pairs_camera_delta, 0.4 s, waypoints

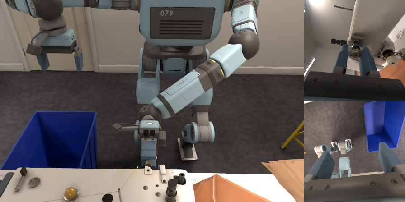R -269 -109 713, 0 80 60, -100 -1 1, 94. L -9 154 624, -2 60 -80, -1 80 60, 26. Camera 1467, 0 -80 -60

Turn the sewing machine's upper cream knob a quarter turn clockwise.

R: position x=+0 y=+1 z=+0 | L: position x=+0 y=-13 z=+19 rotation rx=+0.1 ry=+0.0 rz=+0.0 grip=+24
